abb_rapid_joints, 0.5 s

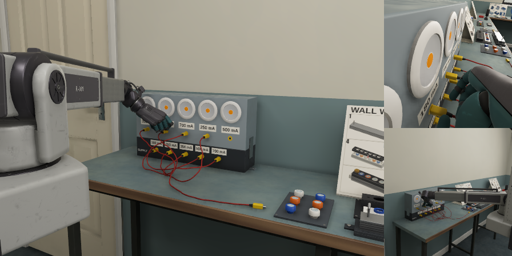R joints -32 86 244 -47 -82 134, 790 279 953, 53 4 -85, 7 -100 0, 12, tips 18 26 104, 17 70 105, 6 36 86, -8 31 77, -18 32 67. Torso joints 672. Base. Camera -220 -567 1205, 81 56 -18, 57 -82 1
MoveAbsJ [-31.7,85.6,244.4,-47.2,-81.6,134.4], vmax, fine, tool0;
g_MoveTo 12.2;
Set_thumb [17.7,25.6,103.9];
Set_index [17.3,69.6,105.4];
Set_middle [6.0,36.0,86.3];
Set_ring [-8.3,30.8,76.8];
Set_little [-17.6,32.2,67.4];
Set_torso [671.8];
Set_base [0.0,0.0,0.0];

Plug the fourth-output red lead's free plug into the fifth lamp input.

MoveAbsJ [-27.3,85.4,199.8,-46.5,-89.0,140.7], vmax, fine, tool0;
g_MoveTo 12.1;
Set_thumb [17.7,25.7,103.8];
Set_index [17.2,69.2,105.3];
Set_middle [5.9,36.3,85.6];
Set_ring [-8.3,31.4,77.8];
Set_little [-17.5,32.7,70.4];
